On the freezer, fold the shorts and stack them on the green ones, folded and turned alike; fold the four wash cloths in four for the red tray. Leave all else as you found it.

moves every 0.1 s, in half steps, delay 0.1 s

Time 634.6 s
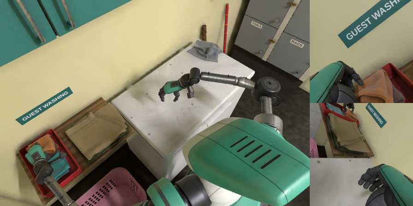C556 R512729414491600501401491508049t515515624i521579625m504579625r487580621l472581609e622689394 L340749351465583544556556439023t515480624i515426625m507456574r490460566l479461559e436716262

L518500480497504498500t500503500i500497500
L518500480497504498500
L519500479t500502500i500498500
L521498480498502496500
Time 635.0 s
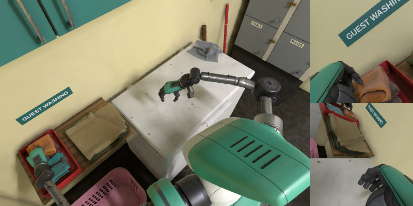C556 R512729414491600501401491508049t515515624i521579625m504579625r487580621l472581609e622689394 L344749347467584544555554437028t515483624i515423625m507456574r490460566l479461559e436714255

L521492480498504496500
L521490480497504498500
L522488482495504497500
L522486485496504495500
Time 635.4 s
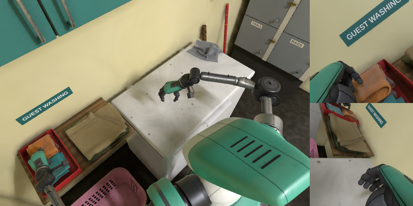C556 R512729414491600501401491508049t515515624i521579625m504579625r487580621l472581609e622689394 L349748342469585542555552434029t515483624i515423625m507456574r490460566l479461559e436709247

L525482489495504493500
L526476494493504492500
L528464500490504490500
L530456504488504489500
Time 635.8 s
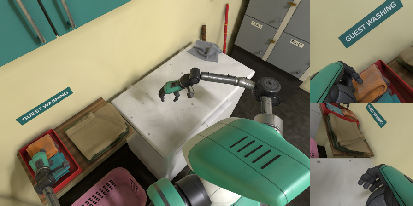C556 R512729414491600501401491508049t515515624i521579625m504579625r487580621l472581609e622689394 L354743341475589539555546431029t515483624i515423625m507456574r490460566l479461559e435700243

L534450506489504487500
L534450508487504486500
L522466506492504491500
hold
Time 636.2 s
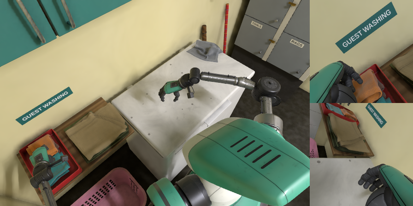C556 R512729414491600501401491508049t515515624i521579625m504579625r487580621l472581609e622689394 L362733342484593532557535426029t515484624i515423625m507456574r490460566l479461559e434694242

hold
hold
hold
L529480517498506492500
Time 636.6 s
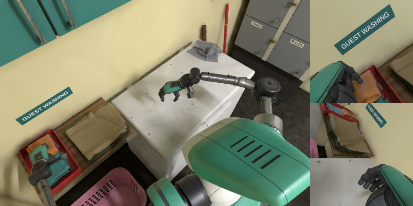C556 R512729414491600501401491508049t515515624i521579625m504579625r487580621l472581609e622689394 L362733342485594532557534425029t515484624i515423625m507456574r490460566l479461559e434694242

L559462534497510482500
L572454539494512478500
L572460539494512478500
L570468538496512479500
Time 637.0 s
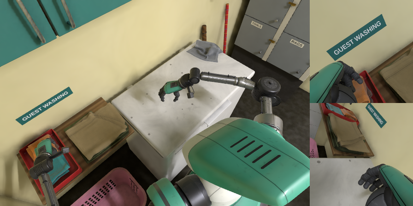C556 R512729414491600501401491508049t515515624i521579625m504579625r487580621l472581609e622689394 L374726348499596529555525420029t515484624i515423625m507456574r490460566l479461559e434697245

L571474537497512477500
L573480538497510477500
L573486538500508477500
L574488536501508475500
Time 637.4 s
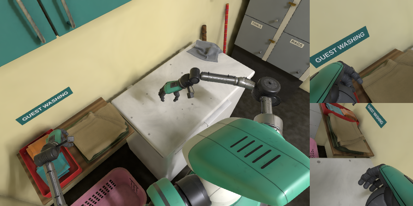C556 R512729414491600501401491508049t515515624i521579625m504579625r487580621l472581609e622689394 L390721356517595526552514416029t515484624i515423625m507456574r490460566l479461559e433701251

L575490534502510476500
L575490534505510475500
L575492534506508473500
L575492534506508473500e501516519
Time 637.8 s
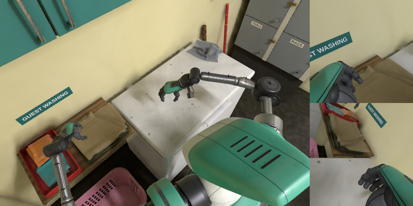C556 R512729414491600501401491508049t515515624i521579625m504579625r487580621l472581609e622689394 L407719364535590527548507413029t515484624i515423625m507456574r490460566l479461559e433705256

L576494532509510473500e503516515
L577496531512510472500
L577498531512508472500
L577498531513508470500
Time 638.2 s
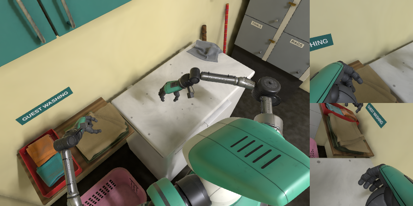C556 R512729414491600501401491508049t515515624i521579625m504579625r487580621l472581609e622688394 L424718371554579529543504410029t515484624i515423625m507456574r490460566l479461559e434709259

L579498532514508471500
L580500530515508470500
L575500527514508471500
L546500517510506483500
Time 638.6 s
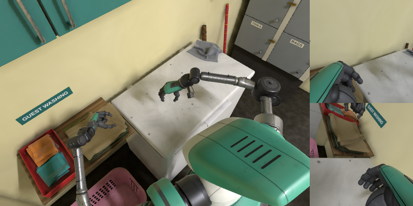C556 R512729414491600501401491508049t515515624i521579625m504579625r487580621l472581609e622688394 L442717378572562533538504408029t515484624i515423625m507456574r490460566l479461559e437717262

L515500506
hold
hold
hold
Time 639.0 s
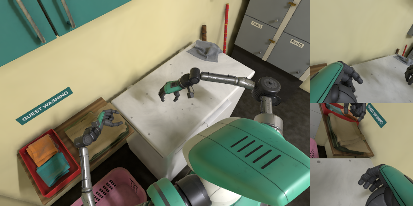C556 R512729414491600501401491508049t515515624i521579625m504579625r487580621l472581609e622688394 L446717379575557533537505407029t515484624i515423625m507456574r490460566l479461559e437719262

hold
Lt500503501i500496501m499500505r500500501
Lt500512501i502486501m499497521r500502512l501501504
Lt500521500i504478500m498475542r498488541l501499526
Lt501524498i506478498m498452543r497461553l497476546
Lm499443527r496436540l491442539
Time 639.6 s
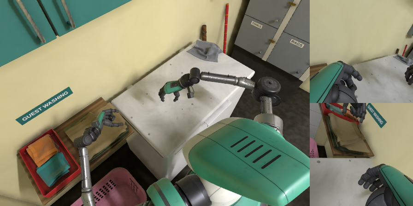C556 R512729414491600501401491508049t515515624i521579625m504579625r487580621l472581609e622688394 L446717379575557533537505407060t515499625i518404626m504445608r489458595l480463577e437719262

Lt500509498i502493498m500466509r499452516l491440517
Lm500482500r500470500l497463498
Li500499500m500493500r501488498l501486495
Ll501493496 B500499500
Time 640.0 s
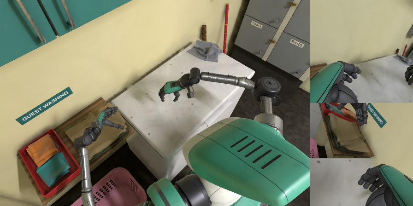C556 R512729414491600501401491508049t515515624i521579625m504579625r487580621l472581609e622688394 L446717379575557533537505407096t515512623i521394624m504397625r487398623l471402605e437719262

B500496500
Lm500499500 B501491501
B502485503
B502478504
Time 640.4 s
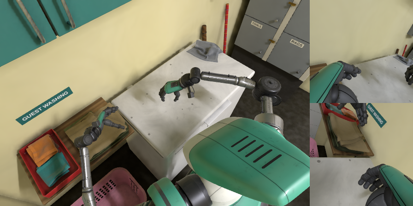C556 R513729415491600501401491508049t515515624i521579625m504579625r487580621l472581609e624688397 L447717380575557533537505407096t515512623i521394624m504394625r488394622l472396602e440719264

L505500503l500501501 B502471504
B503465505
Ll500499500 B504460506
Ll500499500 B504455507
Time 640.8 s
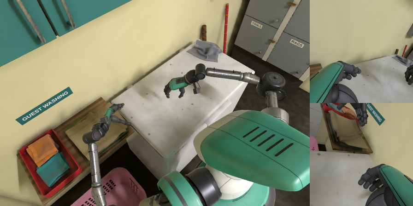C556 R523729422491600501401491506049t515515624i521579625m504579625r487580621l472581609e634688406 L457717386575557534539505408096t515513623i521394624m504394625r488394622l472396603e452719271

B505451507
B505446508
B506442509
B506438509
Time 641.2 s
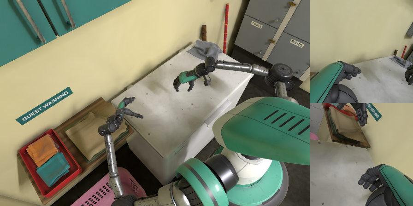C556 R537729434491600501400491504049t515515624i521579625m504579625r487580621l472581609e650688421 L473717397574557536541505409096t515513623i521394624m504394625r488394622l472396602e472719282

B506436509
B506434510
B507432511
B507430511
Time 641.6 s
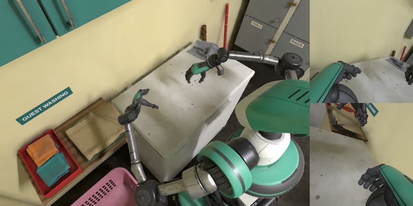C556 R556729450491600500400491501049t515515624i521579625m504579625r487580621l472581609e669688441 L493717411573557538543505410096t515513623i521394624m504394625r488394622l472396602e495719296

B507430510
B507431510
B507432510
B506433510
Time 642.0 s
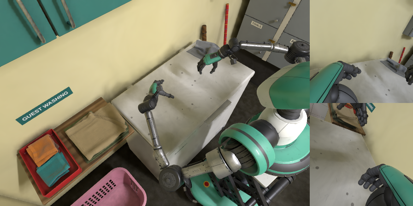C556 R576729468491600500400491498049t515515624i521579625m504579625r487580621l472581609e689688462 L514717427571557540546505411096t515513623i521394624m504394625r488394622l472396602e519719312

B506435510
B506437510
B506440509
B505444508
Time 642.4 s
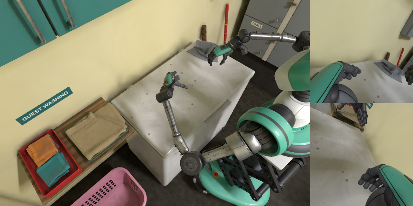C556 R593729485491600500401491495049t515515624i521579625m504579625r487580621l472581609e706688482 L532717442570557543549505413096t515513623i521394624m504394625r488394622l472396602e541719327

B505449508
B504454507
B504459506
B503464505
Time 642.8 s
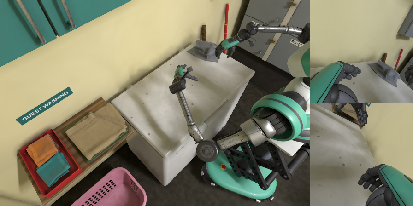C556 R606729499491600499401491493049t515515624i521579625m504579625r487580621l472581609e719688497 L546717454569557544551505414096t515513623i521394624m504394625r488394622l472396602e557719338

B503470505
B502476504
B502482503
B501489501
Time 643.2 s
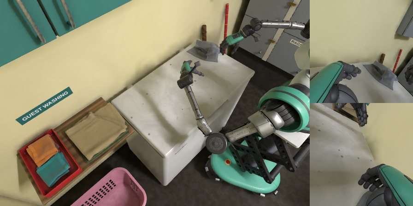C556 R614729506491600499401491491049t515515624i521579625m504579625r487580621l472581609e725688505 L554717461568557545552505415096t515513623i521394624m504394625r488394622l472396602e565719345

B501495501
hold
hold
hold
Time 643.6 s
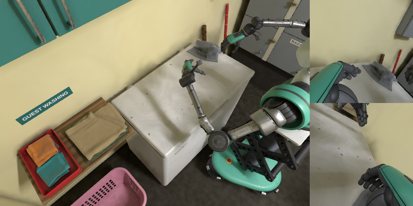C556 R614729508491600499401491491049t515515624i521579625m504579625r487580621l472581609e726688506 L555717462568557545552505415096t515512623i521394624m504394625r488394622l472396602e566719345

hold
hold
R511504522
R518508544499498502500
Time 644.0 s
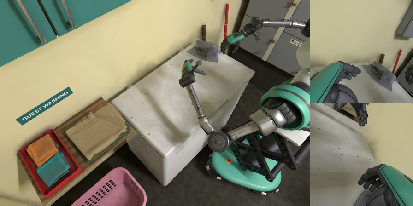C556 R615729508491600499401491491049t515515624i521579625m504579625r487580621l472581609e726689506 L555717462568557545552505415096t515512623i521394624m504394625r488394622l472396602e566719345

R521514553
R519516552500498503500
R519520552501498506500
R518522551501496506500
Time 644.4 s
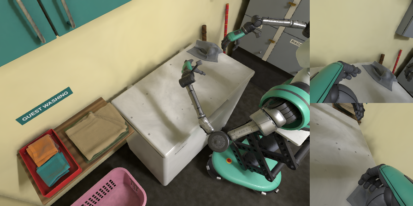C556 R619732519489599499401489490049t515515624i521579625m504579625r487580621l472581609e729691506 L555717462568557545552505415096t515513623i521394624m504394625r488394622l472396602e566719345

R516524550499496504500
R514524548498498506500
R512526549499498507500
R512528549499498507500
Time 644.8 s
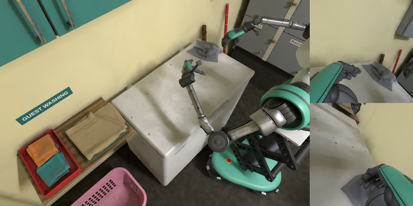C556 R622737530485599498402485488049t515515624i521579625m504579625r487580621l472581609e730695505 L555717462568557545552505415096t515512623i521394624m504394625r488394622l472396602e566719345

R510532547499496507500
R510536547498496509500
R509538549498498512500
R507542548498498512500e480522499
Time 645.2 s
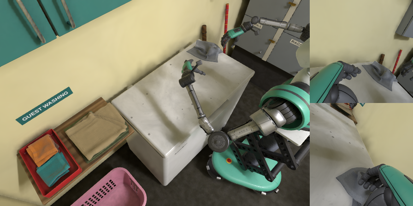C556 R624745541479598496403479485049t515515624i521579625m504579625r487580621l472581609e727700505 L555717462568557545552505415096t515512623i521394624m504394625r488394622l472396602e566719345

R505548548500498513500e474524500
R503546544499496514500
R502530525
R501510508500500503500
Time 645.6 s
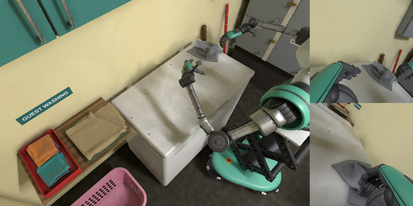C556 R625753549471595495406470484049t515515624i521579625m504579625r487580621l472581609e722704504 L555717462568557545552505415096t515512623i521394624m504394625r488394622l472396602e566719345

hold
hold
hold
hold
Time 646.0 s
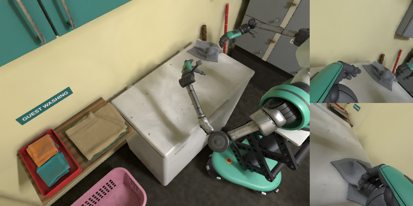C556 R625754551469595495406469484049t515515624i521579625m504579625r487580621l472581609e722705504 L555717462568557545552505415096t515513623i521394624m504394625r488394622l472396602e566719345

R499498502
hold
hold
hold
R503512500499510504500t500503500i500499500m500499500r500498500l500498500
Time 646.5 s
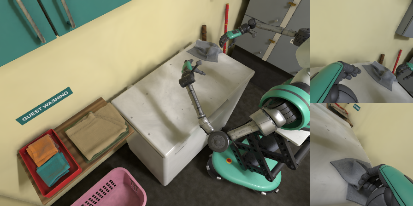C556 R624754551470595495406469484049t515515624i521579625m504579625r487580621l472581609e721705504 L555717462568557545552505415096t515512623i521394624m504394625r488394622l472396602e566719345

R503524500500518510500t501512499i500494500m500497500r500495500l500495500
R503528500500518510500t500504500i500496500m500495500l500496500
R501526498499516507500t501513498i499493499m500495499
R498524499501514506500t499497500i500499500m500498500
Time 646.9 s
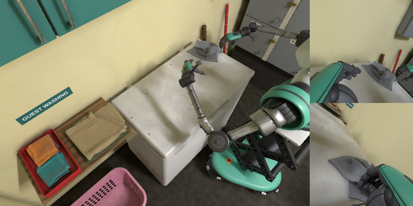C556 R625759551464593498407464495038t516522624i521574625m504575625r487575622l472577609e726708502 L555717462568557545552505415096t515512623i521394624m504394625r488394622l472396602e566719345

R498522499501510506500i500501500
R496520499499508504500
R496520499500506503500
R494516498500506503500
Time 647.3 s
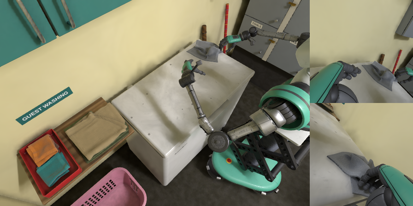C556 R624764551461592500408461502040t515520624i521574625m504574625r487575622l472577609e727711501 L555717462568557545552505415096t515512623i521394624m504394625r488394622l472396602e566719345

R496512499500504503500t500501500i500499500m500499500r500499500l500499500
R499506502501502506500t501505500i500498500m500498500r500495500l500494500
R502508501499500507500t500501500i500499500r500498500l500499500
R506508502501500508500t500505500i500498500r500496500l500495500
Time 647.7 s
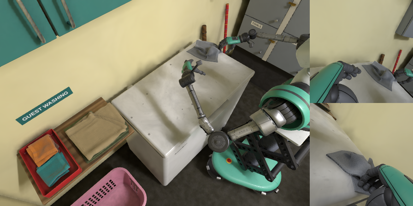C556 R623765551457590502410457504037t515522624i521573625m504574625r487572622l472574609e728713500 L555717462568557545552505415096t515512623i521394624m504394625r488394622l472396602e566719345

R507508504501500511500t501513497i500493499m500496499r500497500
R511508506500500513500t500500501i500499500m500499500r500499500l500499500
R512506505499500514500t501509498i500494499m500495499r500497500l500498500
R510506503t499493502i500500501m500498501r500502500l500503500
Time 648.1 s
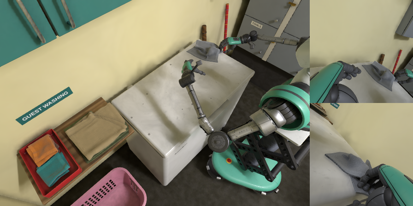C556 R624766552449586502414449504030t515528624i521572625m504573625r487570622l472572609e729717498 L555717462568557545552505415096t515512623i521394624m504394625r488394622l472396602e566719345

R504504501500500503500l500502500
R502504501
Rt500497500
R500504500500498500500t500501500i500497500m500496500r500499500l500498500
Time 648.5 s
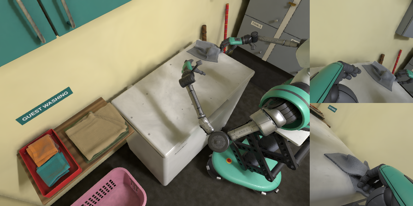C556 R625766552447585502416447504034t515523625i521572626m504572626r487571622l472573609e729718498 L555717462568557545552505415096t515512623i521394624m504394625r488394622l472396602e566719345

R500504500501498506500
R500504500501500511500t500503500i500495499m500495499r500497500l500498500
R500504503500500513500t501505499m500497499r500493500l500493500
R500504503500500513500t501512497i500492498m500496498r500493500
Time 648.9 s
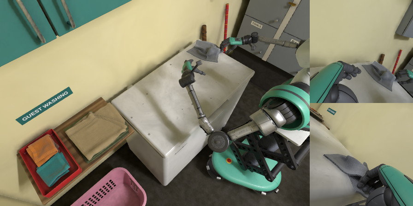C556 R625766552442581503419442503029t515525625i521569626m504569626r487569622l472571609e729721496 L555717462568557545552505415096t515512623i521394624m504394625r488394622l472396602e566719345

R502504501501500511500t500502500i500499500m500499500r500497500l500497500e493524486
R502502501500500510500t501511497i499494499m500497499r500498500l500498500
R502502501499500507500t499496501i500500501m500499500r501500500l500500499
R497500500t499500501i500496500m500496500r500498500l500498500e494514492
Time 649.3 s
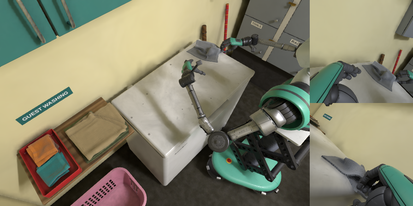C556 R625766553435576502424435503016t516534623i521566625m504566625r487564622l472566609e727725494 L555717462568557545552505415096t515512623i521394624m504394625r488394622l472396602e566719345

R497500500i500496500m500496501
R496498502t500502501i500494500r500497500l500497500
R496496502i500496500m500498500r500497500l500497500
R496496502t501511497i500493498m500497499r500495500l500495500
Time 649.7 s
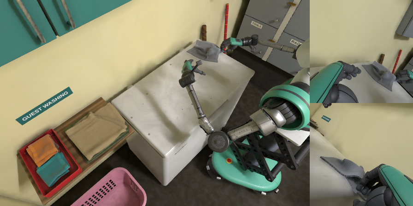C556 R624765553435576502424435503015t515533624i521563626m504562626r487561622l472563609e727726493 L555717462568557545552505415096t515512623i521394624m504394625r488394622l472396602e566719345

R496496502501500498500t500502500i500496500m500497500r500498500l500498500
R497494500t500503499i500497499m500499499r500496500l500496500
R497496500t502516494i499490497m500495498
R497498500498500499500t504532484i499481492m500491496r500497500l501497500
